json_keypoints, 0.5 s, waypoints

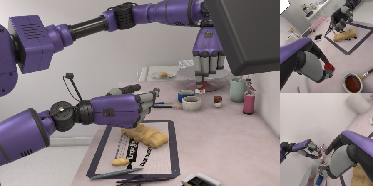R 623 579 178, -26 97 3, 96 26 -4, 37, tips 26 38 218, 27 126 219, 11 76 130, -17 70 115, -38 68 104. L 692 844 161, -2 -2 -100, -53 85 0, 16, tips 25 -53 217, 27 -113 219, 12 -79 109, -17 -75 98, -39 -73 89. Camera 1373 -77 506, -73 61 -32, 65 75 -6
{"right": {"points": [654.1, 463.2, 175.0, 595.6, 571.6, 179.3, 650.6, 586.4, 177.0], "thumb": [26.1, 38.0, 217.7], "index": [26.7, 126.5, 219.2], "middle": [11.0, 76.0, 129.7], "ring": [-17.5, 70.5, 115.4], "little": [-37.6, 68.4, 104.5]}, "left": {"points": [695.2, 846.7, 280.5, 682.7, 859.7, 160.5, 702.0, 829.2, 160.6], "thumb": [24.7, -53.5, 217.4], "index": [26.8, -112.5, 218.9], "middle": [11.6, -79.0, 109.4], "ring": [-17.5, -75.2, 98.1], "little": [-38.5, -72.9, 88.8]}}

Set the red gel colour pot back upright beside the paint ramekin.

{"right": {"points": [654.2, 463.5, 174.8, 595.2, 571.8, 179.3, 650.6, 586.9, 177.0], "thumb": [25.8, 37.6, 218.3], "index": [26.6, 125.8, 219.2], "middle": [11.0, 76.2, 130.1], "ring": [-17.6, 70.4, 115.3], "little": [-36.6, 68.4, 103.8]}, "left": {"points": [716.0, 897.9, 199.9, 708.5, 905.0, 79.9, 722.9, 890.3, 79.9], "thumb": [29.7, -80.5, 209.4], "index": [30.8, -87.5, 210.9], "middle": [11.6, -79.1, 109.4], "ring": [-18.2, -75.2, 98.2], "little": [-37.6, -72.5, 89.2]}}
